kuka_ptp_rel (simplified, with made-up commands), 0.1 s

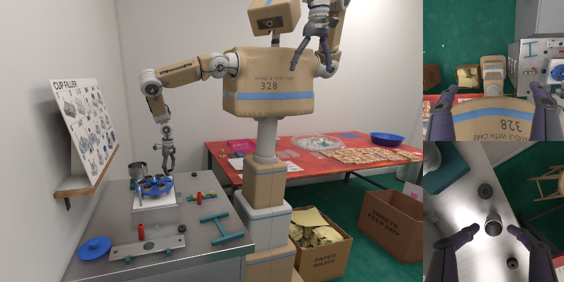R joints -13 80 -112 100 37 -18 -68, -117 -508 917, 0 0 -100, -86 50 0, 50, tips 0 -33 146, 0 33 147. L joints 160 -13 -118 81 -44 73 -71, 283 -15 1440, 0 0 -100, 0 -100 0, 126, tips 0 75 146, 0 -74 147. Torso joints 740. Base. Camera 941 -549 1409, -92 24 -30, 25 97 0

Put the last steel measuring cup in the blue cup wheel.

R: PTP_REL {A1 -0.01, A2 0.02, A3 0.01, A4 0.18, A5 0.03, A6 -0.12, A7 -0.11}
R: GRIP(49.9)
